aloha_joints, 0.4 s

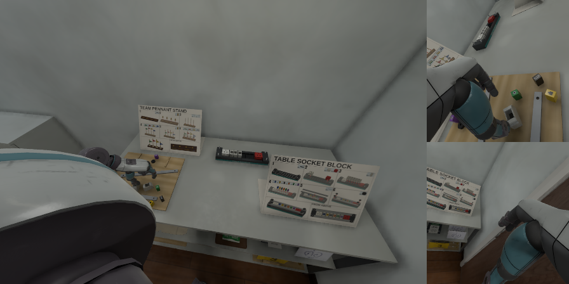R joints -56 51 129 138 117 -101 15, 150 -499 588, 0 0 -100, 100 0 0, 119, tips 21 -14 152, 30 130 154, 6 130 154. L joints -51 40 48 123 84 -54 -45, 249 552 87, 2 1 -100, -88 47 -1, 37, tips 21 -19 153, 22 -97 155, 9 -54 93. Torso joints 548. Base. Head 34 44. Camera 122 46 731, 59 40 -70, 56 -83 0
[-0.883, 0.698, 0.833, 2.155, 1.470, -0.934, -0.781, 0.31, 0.021, -0.019, 0.153, 0.022, -0.097, 0.155, 0.009, -0.054, 0.093, -0.981, 0.893, 2.256, 2.413, 2.044, -1.758, 0.265, 1.00, 0.021, -0.014, 0.152, 0.030, 0.130, 0.154, 0.006, 0.130, 0.154, 0.548, 0.000, 0.000, 0.000, 0.598, 0.772]

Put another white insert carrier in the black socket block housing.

[-0.839, 0.668, 0.811, 2.138, 1.456, -0.978, -0.811, 0.31, 0.022, -0.018, 0.153, 0.021, -0.097, 0.154, 0.009, -0.054, 0.092, -0.979, 0.891, 2.260, 2.411, 2.046, -1.760, 0.263, 1.00, 0.021, -0.014, 0.152, 0.030, 0.130, 0.154, 0.006, 0.130, 0.155, 0.547, 0.000, 0.000, 0.000, 0.597, 0.772]
